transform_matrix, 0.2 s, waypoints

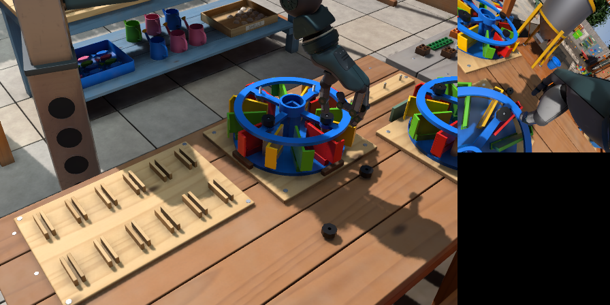R 408 -540 144, -3 4 -100, 52 -85 -5, 29, tips 15 16 124, 15 77 125, 7 43 74. Base. Camera -53 -1188 680, 26 72 -64, 94 -34 0
matrix: 0.852 0.523 -0.028 0.408 0.524 -0.851 0.045 -0.540 -0.001 -0.053 -0.999 0.144; gripper: 0.029; thumb: 0.015 0.016 0.124; index: 0.015 0.077 0.125; middle: 0.007 0.043 0.074
base: 0.000 0.000 0.000

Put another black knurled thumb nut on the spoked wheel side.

matrix: 0.831 0.556 -0.036 0.454 0.557 -0.829 0.055 -0.563 0.001 -0.065 -0.998 0.131
